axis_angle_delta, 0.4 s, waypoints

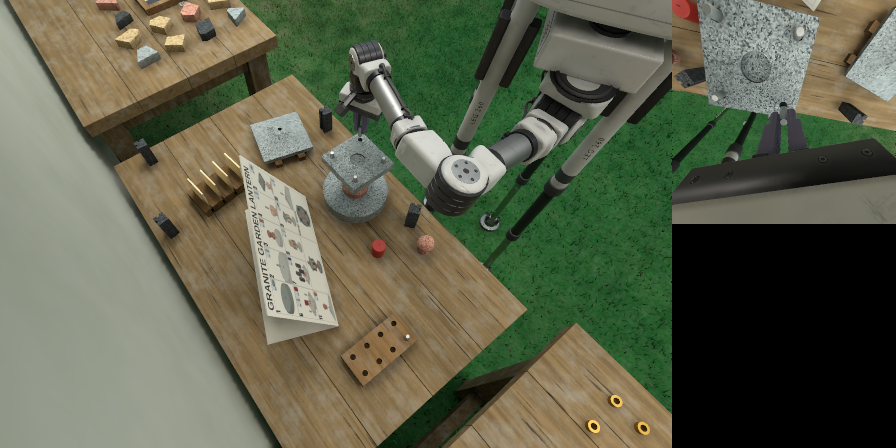R 315 -436 236, -1 0 -100, -8 -100 0, 11. Base. Camera 1000 -212 1042, -42 -18 -89, -40 92 0

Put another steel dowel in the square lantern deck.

position: -0.1 0.1 -0.5; gripper: 0.0
base: 0.0 0.0 0.0
